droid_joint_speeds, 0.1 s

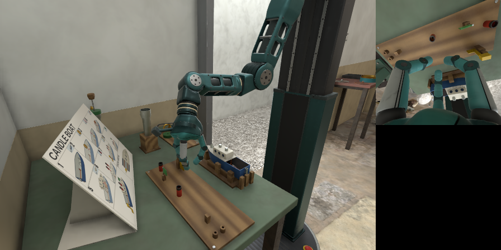R joints 9 15 82 32 -72 127, 515 -11 117, -1 1 -100, -75 -66 0, 29, tips 0 -23 152, 19 11 153, -20 12 153. Torso joints 836. Base. Camera 811 435 460, -52 -77 -38, -82 57 -3

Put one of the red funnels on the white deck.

[-0.18, 0.36, -1.06, -0.26, 1.02, 0.40, 0.80, 0.000, 0.000, 0.000, 0.000, 0.000, 0.000, 0.000, 0.000, 0.000, 0.000, 0.000, 0.000, 0.00]
